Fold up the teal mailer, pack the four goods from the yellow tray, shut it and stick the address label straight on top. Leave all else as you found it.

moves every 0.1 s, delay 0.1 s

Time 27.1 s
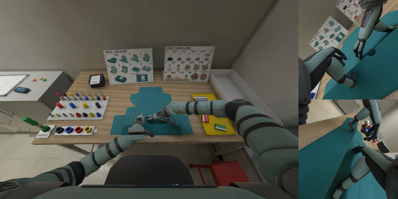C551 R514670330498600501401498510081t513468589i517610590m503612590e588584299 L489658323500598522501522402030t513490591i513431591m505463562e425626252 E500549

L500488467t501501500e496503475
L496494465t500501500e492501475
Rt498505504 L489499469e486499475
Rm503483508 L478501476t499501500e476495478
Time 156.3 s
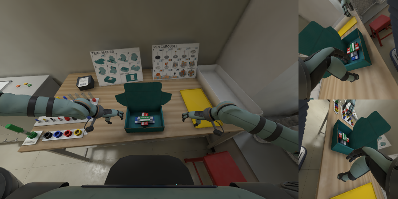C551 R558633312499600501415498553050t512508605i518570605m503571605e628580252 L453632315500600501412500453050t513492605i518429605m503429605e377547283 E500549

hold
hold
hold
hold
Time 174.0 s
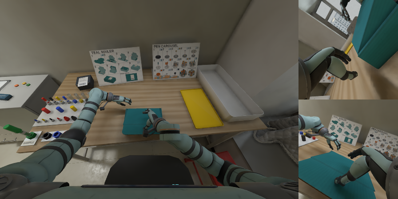C552 R495629310450586511498486599078t514497603i518586605m504588605e578625250 L464651354544589514410544502036t513485604i518437605m504436605e422610280 E500549

R501519491496500500500e506499495 L551506497497502498500
R501511495t498499500 L546502493496501499500
L537499491496500499500
Rt498499500 L520498493497500499500
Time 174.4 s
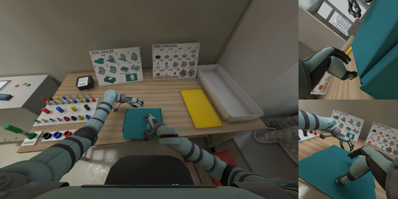C552 R495636307450586508498490599077t514497604i518586605m504588605e580625248 L485654352546588507411546501036t513485604i518437605m504436605e433611282 E500549

L506498497499500500500
hold
hold
R500499499
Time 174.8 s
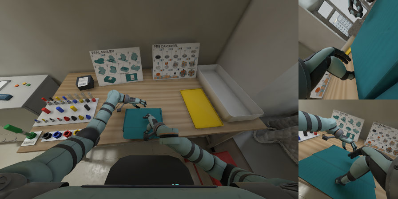C552 R495636307450586508497490599077t513497604i518586605m504588605e581625248 L488654351547588506412547500036t513485604i518437605m504436605e435612282 E500549

hold
L500498498
L499498498
hold
Rt499499500
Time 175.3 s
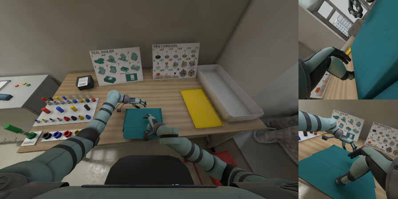C552 R495636307450586508497490599077t513497604i518586605m504588605e581625248 L488654351547588506412547500036t513485604i518437605m504436605e435612281 E500549

hold
Rt500499500
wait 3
R499502498 L500498498
R495518494497501500500 L498498493500501500500
R492533490496502500500 L496498488500502500500
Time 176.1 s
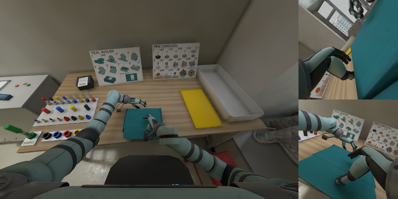C552 R495638307450586507498490600078t513497604i518586605m504588605e581625247 L488654350547588506412547500036t513485604i518437605m504436605e435612281 E500549

R494527491505501500500 L496498490
R498515495514500500500e508500489
R501510498518500500500e509499489
R501511499518500500500e505500487
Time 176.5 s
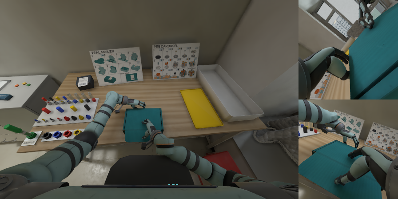C552 R493648305450585517499479598079t514496604i518586605m504588605e581626242 L487653348547588505412547502036t513485604i518436605m504436605e433614279 E500549

R500511502518501500500e502501488
R499510503516500500500m499499501
R499507503511500500500m499498501
R500504502504500500500t496500500m499497501
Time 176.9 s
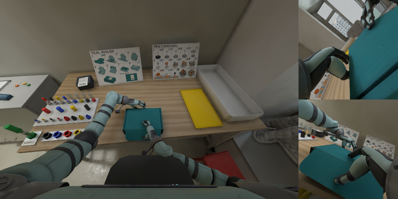C552 R493651306450578537499456590080t516496604i518586605m504590605e583626238 L487653348547588505412547502036t513485604i518437605m504436605e433614279 E500549

R500498499494500500500t495500500m498497501
R500491496487501500500t494501500m498496501
R500477494491500500500
R500463493t495502499m499495500e499500503
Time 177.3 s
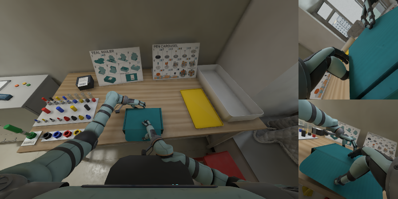C552 R493649304450581530500466594080t513495604i518586605m503588606e582626237 L487653348547588505412547502036t513485604i518437605m504436605e433614279 E500549

R501453494499500500500t498501500m501500500e495501505 Li500500501
R501451497t500497500e489502506
R500468499t502495501m501502500e490502505
R499489499500500500500e496501503
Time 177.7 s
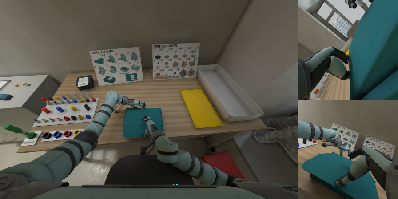C552 R493630303450582528499467594079t511494604i518586605m503587606e580627239 L487653348547588505412547502036t513485604i517436606m504436605e433614279 E500549

Re499500501 Li501500500
Rt501499500
Li501500499
Li500500499
R498500496498501498500 L500499499
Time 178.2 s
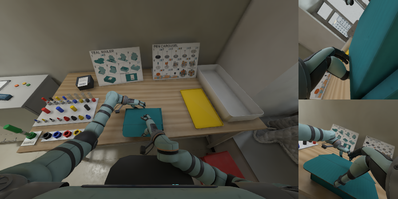C552 R493629303450582528499467594081t512491604i518586605m504587606e579627239 L487653348547588505412547502036t513485604i518436606m504436605e433614279 E500549

R494502489495502494500 L499499500
R493507490496502494500 L499498501
R496515498499501497500
R499517505503500499500
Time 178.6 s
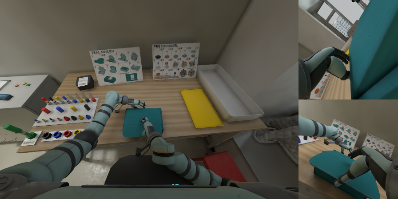C552 R491632300456586525499472596081t513491604i518586605m504588606e574628237 L487653348547588505412547502036t513485604i518436605m504436605e433614279 E500549

R500511509506500500500
R501507508509500500500
R501507507512500500500e512497506
R500508506515500501500t499504501e511497505
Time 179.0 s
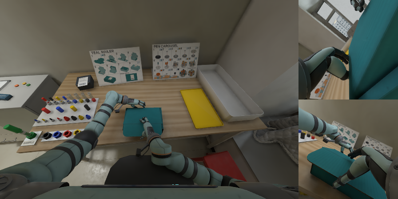C552 R491637303456584532499464593081t514488603i518586605m504588606e576628238 L487653348547588505412547502036t513485604i517436605m504436605e433614279 E500549

R500508505516500501500t498506502e509498501
R500507506514500500500t498509503
R500505509512500500500t498510503 Li501500501
R500498513509500500500t498512504
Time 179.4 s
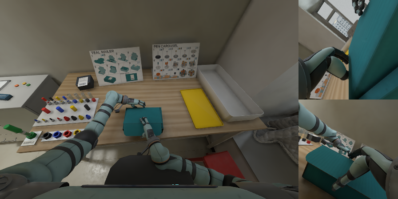C552 R491641307456574551499443582081t514485602i518586605m504588606e580627239 L487653349547588505412547501036t513485604i517436605m504436605e433614280 E500549

R500488516t498512504
R500483519 Li502500500
R500486520500500501500t499505501i500499500
R500492518t500505501i500496501m500498500e499497517
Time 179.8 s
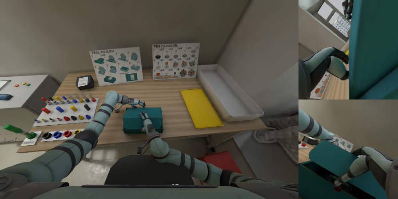C552 R491636314456572554499439579081t513492604i518586605m504588606e579627243 L487653349547588505412547501036t513485604i517436606m504436605e433614279 E500549

R500497513501500500500t500503501i500498501m500499500
R501499509t500503501i500502500
R501499505t500502501i500504499m500501500
Rt500501500
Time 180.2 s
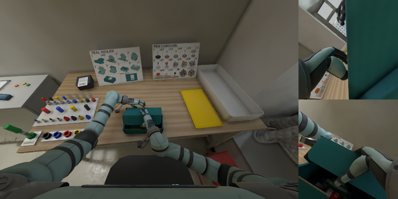C552 R491636319456571555499439579081t513491604i518584606m504587606e579626248 L487653348547588505412547501036t513485604i518436606m504436605e433614279 E500549

hold
Rt499501500i500502499
Rt499503501 Li502501499
hold
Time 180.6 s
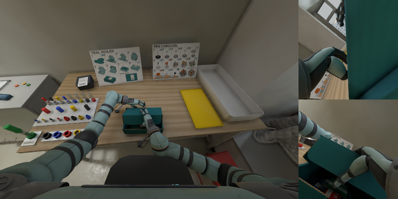C552 R491636319456571555499439579081t514489603i518586605m504587606e579626248 L487653348547588505412547501036t513485604i518436606m504436605e433614279 E500549

R500494493501500500500t498502501i500505499m500502500
R500485481502500500500 Li501500500
R501478475
R501477477500500500500
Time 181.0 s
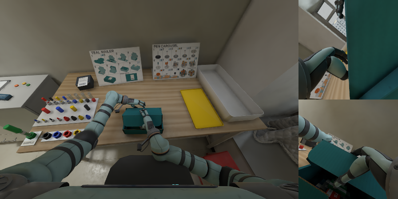C552 R491632314456571556499438578081t513489603i518588605m504589606e579626245 L487653348547588505412547501036t513485604i519437605m504436605e433614279 E500549

R501480482496500500500e498501494
R500483487492500500500 Li500500501
R502482492489501499500t500499500 Li499500501
R505476495486502498500t501499500
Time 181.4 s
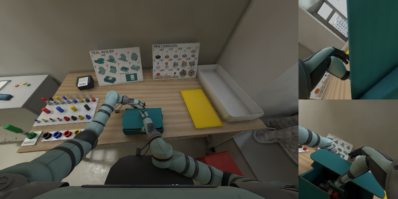C552 R491625308456574551499443582081t512490603i518589604m504589606e578627242 L487653348547588505412547502036t513485604i519437605m504436605e433614279 E500549

R505476500485502496500 Li499500500
R502481509485502495500e462503508
R499490517485501495500e463499517
R498499522485501495500e470496523
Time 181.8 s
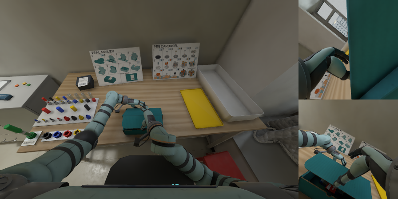C552 R493616309462587532499466594081t513490603i518589604m504589606e565629242 L487653348547588505412547502036t513485604i518437606m504436605e433614280 E500549

R500503518488501497500e481495520
R501501507e493498510
Re498499503
hold
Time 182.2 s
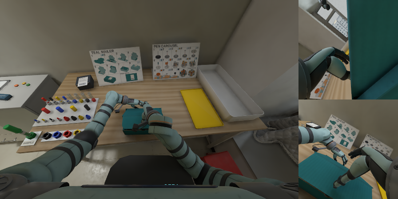C552 R492617314466592519499479598081t513490603i518589604m504589606e556627248 L487653348547588505412547502036t513485604i518437606m504436605e434614279 E500549

R500498498500500500500
R500499499
hold
hold
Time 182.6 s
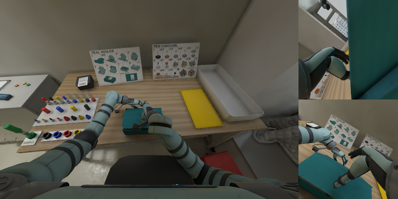C552 R492617314466592519499479598081t513490603i518589604m504589606e556627249 L487653348547588505412547502036t513485604i518437606m504436605e433614279 E500549

hold
hold
R502499499
hold
hold
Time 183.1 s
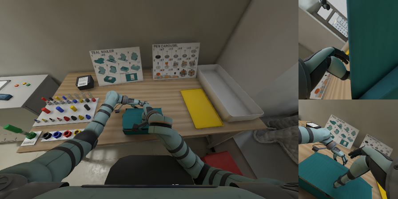C552 R493617314466592519499479598081t513490603i518589604m504589606e556627249 L487653348547588505412547502036t513485604i518437606m504436605e433614279 E500549

hold
R500508497497500500500t500504501i500491501m500496499e508499503 Le495498501
R501517495495500500500e516498506
R501520497496500500500t500506501m500496500e520497509 L500499498
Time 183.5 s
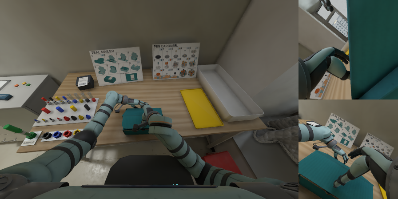C552 R493620314466592516499482598081t513492604i518584605m504587605e557627249 L487653348547588505412547502036t513485604i518437606m504436605e432614279 E500549

R501521500497500500500i500499500m500499500e522496513 L501499498500499500500
R501521502t500509502i500496501m500497501e522495514
R501520504t500516502i500491501m500494500e518496510
R501518508502499500500t500522501i500488501m500493500
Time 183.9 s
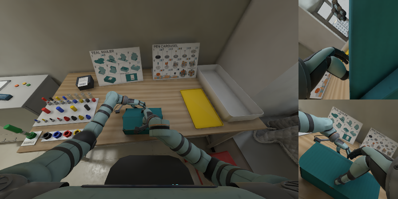C552 R493630314466593513499486599072t514496605i518578606m504583605e567626254 L487653348547588505412547501036t513485604i518437606m504436605e432614279 E500549

R500518511503499500500t499515501i500493500m500496500
R500517514503500500500t499506500i500498500
R500515515t500502500i499501500m500501500
R501509510t500501500i499503500 Li501500499
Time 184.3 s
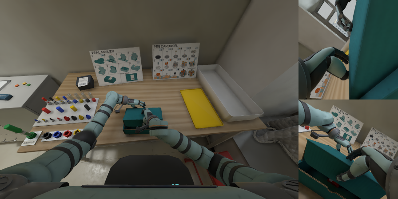C552 R493638320466592516498482598059t513503606i518571606m504578605e572625257 L487653348547588506412547501036t513485604i517437606m504436605e432614279 E500549

R501502504t500501500i500504500m500502500
Rt499502500i500504499
Rt499503500
R500499501t498501500i500506500 Li502499500
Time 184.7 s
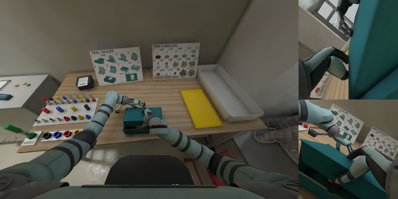C552 R493639321466593516498483598068t514497604i518575606m504580605e572624258 L487653348547588505412547500036t513485604i517437605m504436605e432614279 E500549

R500499501500500500500i500505500 Li502499501
Rt498504501
Rt498506501 Li502499501
R500499500501500500500t498507501
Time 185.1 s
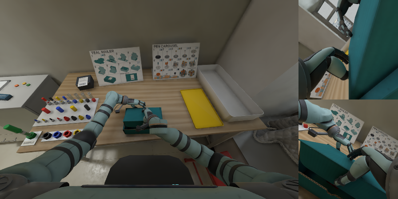C552 R493639321466593515498483599075t514493604i518581605m504580605e572624258 L487653348547588505412547500036t513485604i517437605m504436605e432614279 E500549

R501504497506500500500t498509501 Li502499500
R501508495510500500500t498509501
R500505496507500500500t497509501
Rt497509501
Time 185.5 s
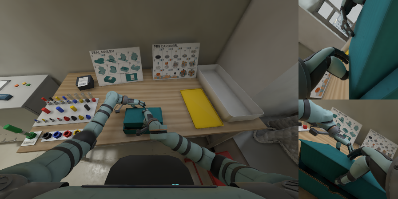C552 R493642320466591523499475597072t513496604i518581605m504580605e574624256 L487653348547588505412547500036t513485604i518436605m504436605e432614279 E500549

hold
R500499499500500500500 L500498499500500500500
Rt498508501
Rt498508501
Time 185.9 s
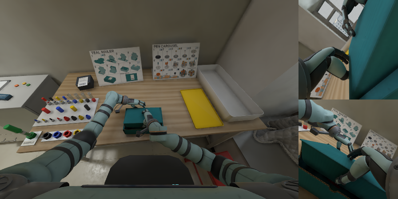C552 R493642319466591524499474597070t512498604i518581605m504581605e574625255 L487653348547588505412547500036t513485604i518436605m504436605e432614279 E500549

hold
Rt498507501
hold
R501498500501500500500
R501499500503500500500 L500499497501501500500
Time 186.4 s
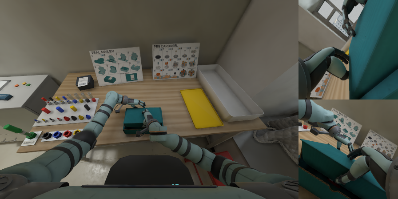C552 R493642319466591524499474597070t512499604i518581605m504581605e574625255 L487653348547588505412547500036t513485604i518436605m504436605e432614279 E500549

R501502498506499500500 L500499497501502500500
R501506494510500500500
R500508492511500501500 L501499497
R500504494t499505501 Li501500500
